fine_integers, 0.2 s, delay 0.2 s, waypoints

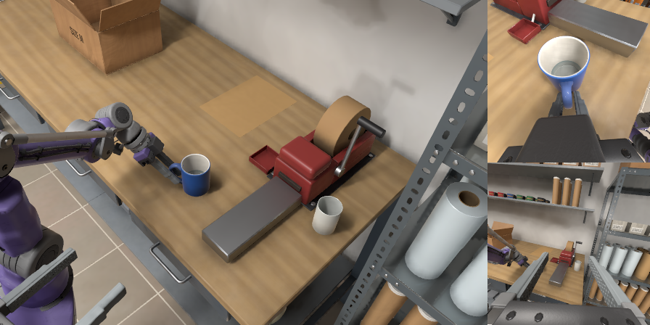R 217 -66 437, 55 83 -7, 83 -55 5, 80. L 243 453 38, 61 -7 -79, -11 -99 0, 20. Camera 388 -335 954, 3 68 -73, 100 1 6
21708,-6632,43681,-16802,-9570,-16089,8000,24258,45257,3824,29300,-1585,10089,1981

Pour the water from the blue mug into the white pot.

21707,-6631,43681,-16802,-9570,-16089,8000,24200,45286,3858,29282,-1782,10025,11
